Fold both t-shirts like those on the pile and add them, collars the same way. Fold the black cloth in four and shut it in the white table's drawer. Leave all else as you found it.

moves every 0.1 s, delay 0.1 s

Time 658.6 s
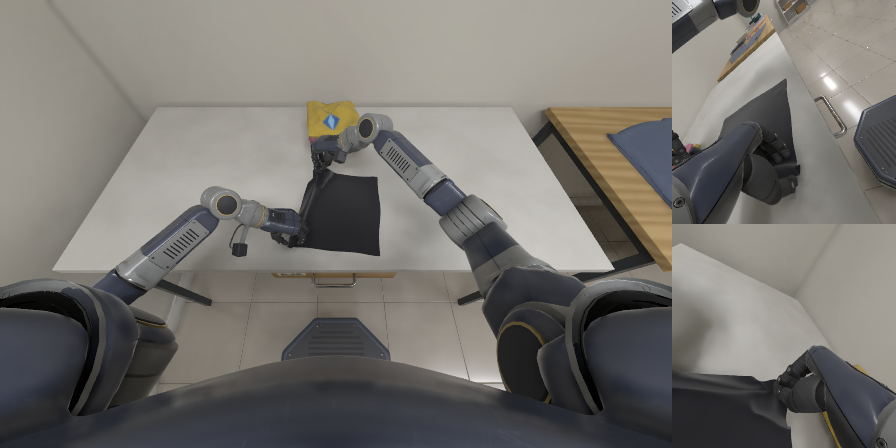C560 R485638375480598500417483553000t519545624i523552626m507545624r487547622l472549609e567603304 L466655319501600501402502482026t515474624i521433625m504433625r487432622l473430609e390608258 E500560

Lm500499500
hold
L500502499t500496500i500505500m500505500r500505500l500505500
L501502499i500506500m500505500
Lt500496500i500506500m500505500r500505500l500505500
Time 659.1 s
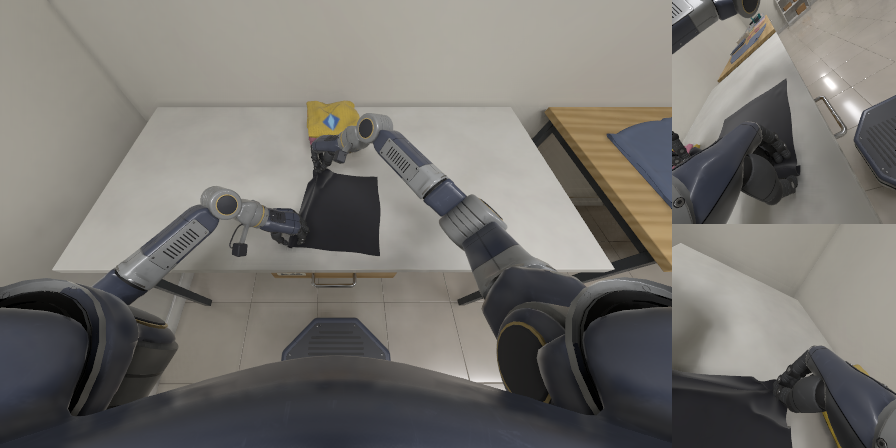C560 R485638375480598500417483553000t519545624i523552626m507545624r487547622l472549609e567603304 L466655319502600501402502482024t515473624i521434626m504433625r487433622l472431609e390608258 E500560

L501502499t500496500i500506500m500505500r500506500l500505500
L501502499t500496500i500506500m500505500l500505500
L501503500t500496500i500507499m500505500r500506500l500505500
L501503500t500496500i500507499m500505500r500506500l500506500
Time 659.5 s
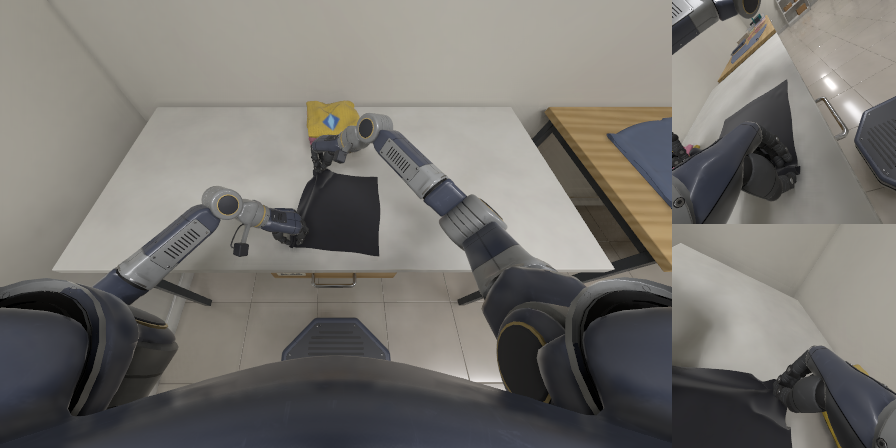C560 R485638375480598500417483553000t519545624i523552626m507545624r487547622l472549609e567603304 L467655319502600501402502482013t515468624i521441626m504441625r487441622l472438609e391609259 E500560

L501502499t500495500i500502499m500505500r500506500l500506500
L501502499t500494500m500505500r500506500l500506500
L501502499t501493500m500505500r500506499l500506500
L501503500t501492499m500506500r500506499l501506500
